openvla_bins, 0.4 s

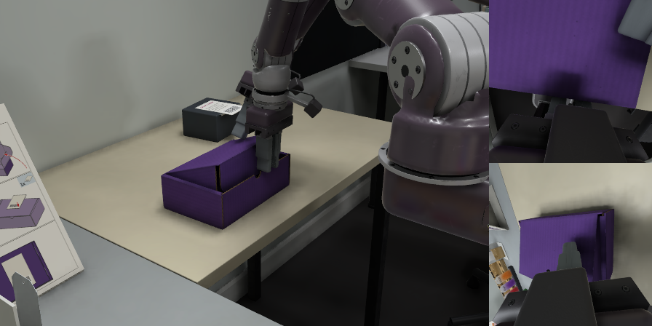R -9 -65 1213, -42 91 4, 48 18 86, 0. L 46 -1 1140, -2 90 43, 59 -33 73, 16. Base. Camera 543, -1 -92 -40

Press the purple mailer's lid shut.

128 128 129 128 128 128 0 136 112 117 128 128 128 44 128 128 128
